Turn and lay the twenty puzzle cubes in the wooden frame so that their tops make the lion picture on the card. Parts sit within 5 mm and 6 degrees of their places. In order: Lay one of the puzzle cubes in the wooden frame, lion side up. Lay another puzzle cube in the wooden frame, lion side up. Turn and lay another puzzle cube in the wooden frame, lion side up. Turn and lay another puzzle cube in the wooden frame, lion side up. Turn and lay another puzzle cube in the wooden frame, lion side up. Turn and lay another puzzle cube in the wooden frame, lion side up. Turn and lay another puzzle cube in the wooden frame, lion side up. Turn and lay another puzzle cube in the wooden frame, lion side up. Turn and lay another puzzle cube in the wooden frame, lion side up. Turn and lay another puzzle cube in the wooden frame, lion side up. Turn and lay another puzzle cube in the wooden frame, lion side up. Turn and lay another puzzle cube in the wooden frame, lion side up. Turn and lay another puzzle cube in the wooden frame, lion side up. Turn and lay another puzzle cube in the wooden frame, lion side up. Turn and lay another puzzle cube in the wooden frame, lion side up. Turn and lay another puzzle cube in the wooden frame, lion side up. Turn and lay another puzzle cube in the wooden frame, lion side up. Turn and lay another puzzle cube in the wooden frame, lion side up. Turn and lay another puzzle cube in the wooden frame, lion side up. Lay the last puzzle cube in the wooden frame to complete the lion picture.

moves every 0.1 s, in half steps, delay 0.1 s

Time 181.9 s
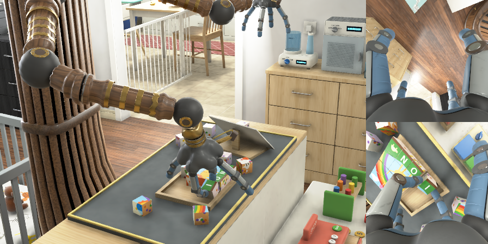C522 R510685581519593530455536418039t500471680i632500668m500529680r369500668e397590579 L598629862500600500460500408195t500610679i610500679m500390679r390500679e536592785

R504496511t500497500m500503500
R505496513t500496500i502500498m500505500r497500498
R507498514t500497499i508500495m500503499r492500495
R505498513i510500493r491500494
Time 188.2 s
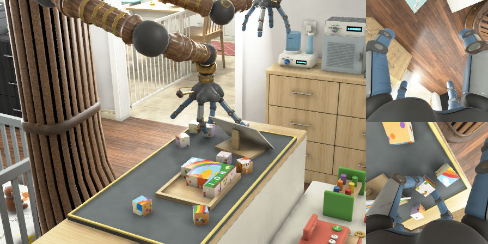C522 R516688705500600500543500590037t500472679i646500658m500528680r355500658e470581618 L598629862500600500460500408195t500610679i610500679m500390679r390500679e536592785

Rt500501498i494500506r505500504
Rt500505499i495500504m500495499r508500506
R498496499i495500504
R498478499i497500502r507500505
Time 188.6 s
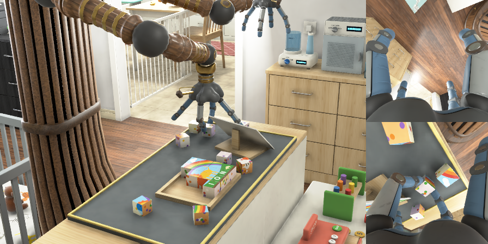C522 R516688705500600500543500590036t500472679i637500665m500528679r363500664e470581618 L598629862500600500460500408195t500610679i610500679m500390679r390500679e536592785

R495458496m500494498r505500504e503474493
R489438482e496458479
R480422462498502499500e481450459
R466416430e459444435
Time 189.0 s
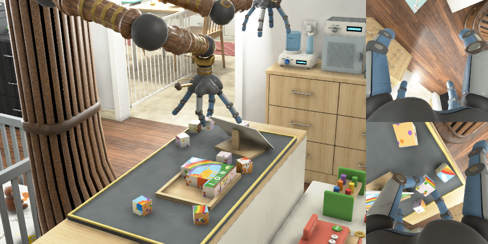C522 R514675701501600500543500590036t500473679i633500668m500528680r367500668e468573612 L598629862500600500460500408195t500610679i610500679m500390679r390500679e536592785

R453418404500502500500e433444415
R446432390500502500500e419446413
R443450387500504500500e408454417
R445474388e404464426
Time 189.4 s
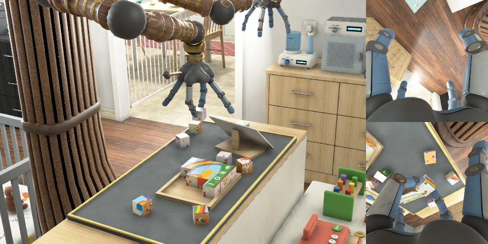C522 R503661679502600500545499589036t500473679i633500668m500528680r368500668e450561593 L598629862500600500460500408195t500610679i610500679m500390679r390500679e536592785

R445494388499502502500e402478436
R445510388497504501500e402484445
R444524389e398492450
R445540388e400502459
